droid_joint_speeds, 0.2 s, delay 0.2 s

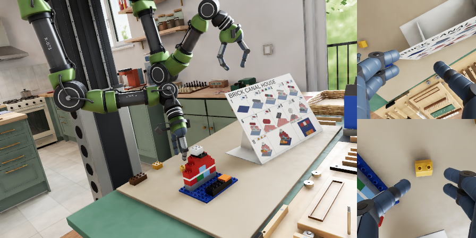R joints -55 -2 87 -38 -83 -92, 343 49 89, -4 2 -100, -87 49 4, 43, tips 0 -17 146, 12 44 147, -12 44 146. L joints 9 1 135 -23 -101 -155, 439 320 376, 0 0 -100, 69 72 0, 46, tips 0 32 146, 12 -30 146, -12 -31 147. Torso joints 813. Base. Camera 1008 -573 467, -70 67 -25, 71 68 -17

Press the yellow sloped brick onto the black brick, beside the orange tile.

[-0.01, 0.18, -0.71, -0.05, 0.41, 0.34, 0.66, 0.000, 0.000, 0.000, 0.000, 0.000, 0.000, 0.000, 0.000, 0.000, 0.00, 0.00, 0.00, 0.00, 0.00, 0.00, 0.64, 0.000, 0.000, 0.000, 0.000, 0.000, 0.000, 0.000, 0.000, 0.000, 0.000, 0.000, 0.000, 0.00]
